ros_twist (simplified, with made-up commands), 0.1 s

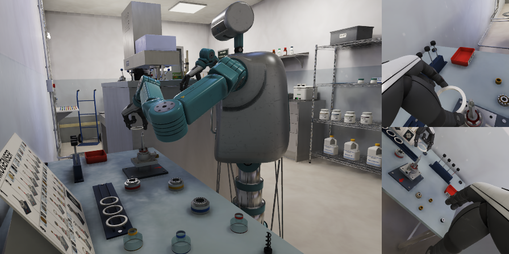R 332 -228 348, 0 0 -100, 70 71 0, 96, tips 15 -12 123, 21 106 124, 4 106 125. L 445 196 214, 4 -45 -89, -99 -11 1, 35, tips 15 -12 124, 15 -78 126, 6 -45 63. Base. Camera -109 1109 393, 32 -93 -18, -95 -32 -3

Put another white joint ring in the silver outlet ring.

right_twist: {linear: {x: 0.000, y: 0.000, z: 0.000}, angular: {x: 0.00, y: 0.00, z: 0.00}}
right_gripper: {position: 0.096}
right_thumb: {thumb_x: 0.000, thumb_y: 0.000, thumb_z: 0.000}
right_index: {index_x: 0.000, index_y: 0.000, index_z: 0.000}
right_middle: {middle_x: 0.000, middle_y: 0.000, middle_z: 0.000}
left_twist: {linear: {x: -0.008, y: -0.075, z: -0.045}, angular: {x: 0.02, y: 0.00, z: -0.24}}
left_gripper: {position: 0.020}
left_thumb: {thumb_x: 0.000, thumb_y: 0.000, thumb_z: 0.000}
left_index: {index_x: 0.000, index_y: 0.000, index_z: 0.000}
left_middle: {middle_x: 0.000, middle_y: 0.000, middle_z: 0.000}
cmd_vel: {linear: {x: 0.000, y: 0.000}, angular: {z: 0.00}}
